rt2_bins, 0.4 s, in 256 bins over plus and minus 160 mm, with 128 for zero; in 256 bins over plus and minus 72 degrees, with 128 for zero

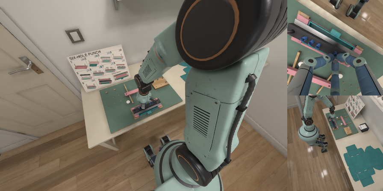R 330 36 881, 1 0 -100, 0 100 0, 7, tips 0 -11 146, 10 6 146, -10 6 146. Base. Head -26 56. Camera 39 179 1469, 51 -25 -83, -44 -90 0

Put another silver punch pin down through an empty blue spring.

0 128 128 125 128 128 128 255 128 127 129 130 129 129 126 130 130 128 128 128 128 128
